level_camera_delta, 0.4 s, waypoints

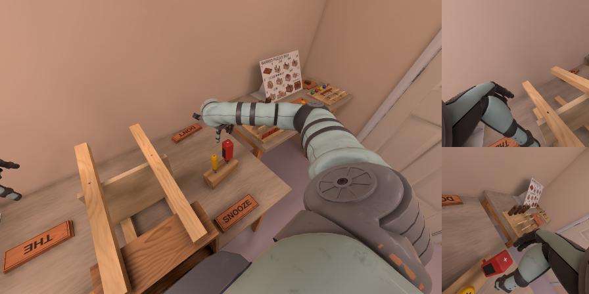R 18 508 553, -5 100 0, 59 3 81, 64, tips 13 1 105, 18 77 105, 3 77 105. L -442 325 207, 29 92 26, 64 1 -77, 60, tips 13 10 103, 13 -88 104, 5 -36 62. Base. Head -37 45. Camera 1510, 1 72 69, 100 -1 0

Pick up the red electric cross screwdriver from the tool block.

R523524518499518494501t500500500i500500500m500500500 L500500500t500500500i500499500m501500500 B500500500
